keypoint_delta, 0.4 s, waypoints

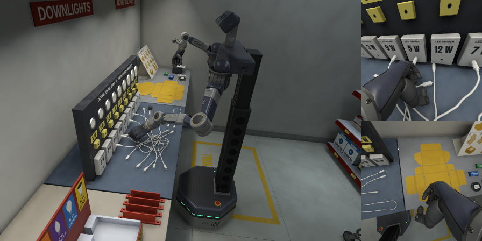R 21 548 1790, 23 82 -53, -65 53 55, 10, tips 17 29 106, 18 65 108, 6 43 75, -10 41 66, -21 39 59. L -215 824 1173, -20 88 42, 90 0 43, 17, tips 17 -23 106, 18 -66 107, 7 -43 74, -10 -40 66, -21 -39 59. Base. Camera 850, 4 50 86, 100 -8 0

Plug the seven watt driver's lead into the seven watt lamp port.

R500500500497502502503498497t500501500i499500500m500500500r499500500l500500500 L493509508497499497507499503t501495500i500504500m500500499r500500499l500500500 B500500500
